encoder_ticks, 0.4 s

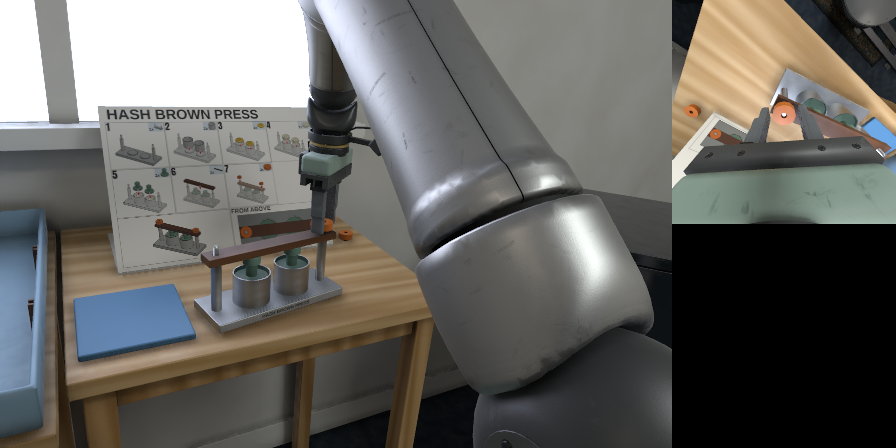R joints -3 46 -29 78 23 62 109, 634 -152 124, 0 0 -100, -67 74 0, 41. Torso joints 473. Base. Camera -62 213 421, 82 -46 -36, -46 -88 8
2012,2567,1718,2939,2313,2753,3284,41,473,0,0,2048

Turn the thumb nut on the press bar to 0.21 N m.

2088,2545,1847,2938,2208,2734,2774,41,473,0,0,2048
